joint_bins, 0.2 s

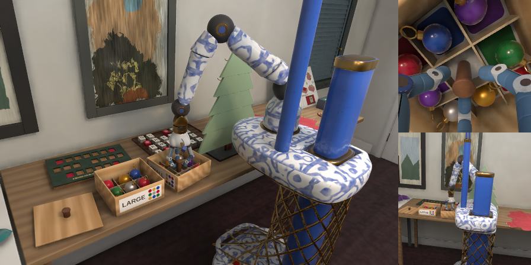R joints -51 48 2 114 -7 17 24, 306 325 62, 1 0 -100, 81 58 1, 40, tips 0 -28 146, 24 14 147, -24 14 147. Torso joints 595. Base. Camera -538 944 707, 69 -59 -43, -63 -78 6

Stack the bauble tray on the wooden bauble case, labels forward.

128 129 128 128 128 127 128 65 128 129 128 125 127 128 130 126 128 128 128 128 128
